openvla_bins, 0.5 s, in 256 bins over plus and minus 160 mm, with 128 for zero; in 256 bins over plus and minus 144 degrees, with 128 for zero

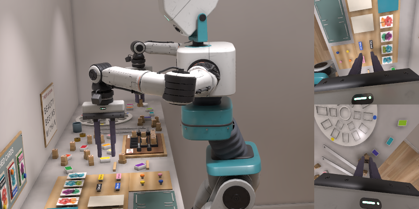R -85 -23 2323, 3 97 23, 87 -14 48, 17. L -162 155 1516, 4 97 22, -100 5 -3, 31. Base. Camera 1422, -4 -97 -22

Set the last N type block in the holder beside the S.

135 152 21 128 136 130 23 128 128 128 128 128 128 63 128 128 128
